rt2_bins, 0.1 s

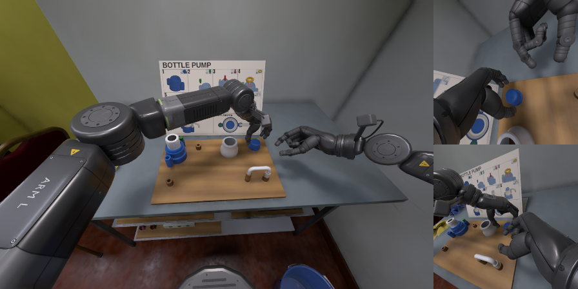R 467 -226 115, 0 82 -57, 100 1 0, 13, tips 15 27 124, 15 67 126, 7 44 74, -10 40 66, -21 39 60. L 566 -180 64, 1 0 -100, -46 89 0, 59, tips 15 -10 124, 24 -84 125, 6 -83 125, -10 -40 66, -22 -39 60. Base. Head -3 37. Camera 151 -7 462, 70 -4 -72, -5 -100 0

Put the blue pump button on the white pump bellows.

0 128 128 128 128 128 128 222 128 128 128 128 128 128 128 128 128 128 128 128 128 128 128 128 128 125 128 128 128 117 128 124 128 128 132 128 128 132 128 128 128 128 128 128 128 128 128 128 128 128
